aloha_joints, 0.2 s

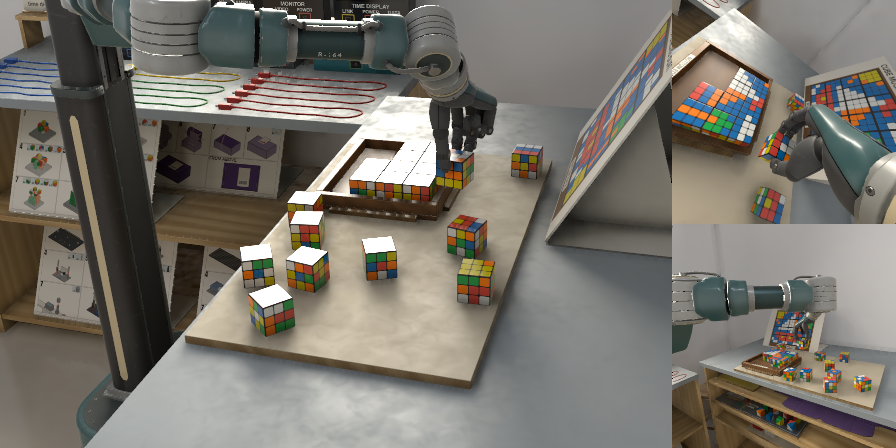R joints 89 43 -97 71 124 -63 -62, 618 -151 117, 0 -1 -100, 17 99 -1, 38, tips 15 20 124, 24 73 126, 7 73 125, -10 40 59, -21 40 54. Torso joints 642. Base. Camera 942 -1360 657, -35 82 -46, 93 36 -6
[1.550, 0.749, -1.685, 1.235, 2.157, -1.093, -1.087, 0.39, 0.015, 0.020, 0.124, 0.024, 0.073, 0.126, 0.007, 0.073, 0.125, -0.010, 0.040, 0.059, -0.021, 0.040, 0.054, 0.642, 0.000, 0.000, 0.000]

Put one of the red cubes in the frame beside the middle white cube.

[1.578, 0.789, -1.713, 1.419, 2.128, -1.039, -1.005, 0.24, 0.016, 0.031, 0.123, 0.024, 0.066, 0.124, 0.006, 0.068, 0.124, -0.010, 0.041, 0.057, -0.021, 0.041, 0.052, 0.641, 0.000, 0.000, 0.000]
